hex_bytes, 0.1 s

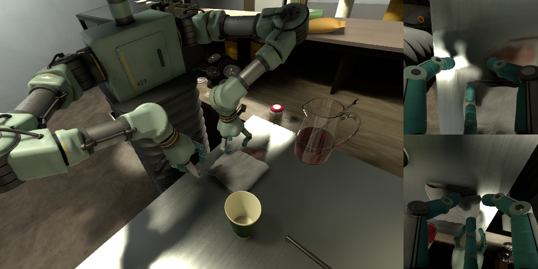R -95 510 401, 30 95 9, -38 3 92, 40, tips 0 -28 146, 24 14 146, -24 14 146. L 39 586 558, 9 99 10, 98 -8 -18, 56, tips 0 36 147, 31 -18 147, -31 -18 146. Camera 1519, -10 68 73, 99 15 0

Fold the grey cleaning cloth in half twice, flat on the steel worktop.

800800800800800800B72800800800800800800800800800800800800800800800953800800800800800800800800800
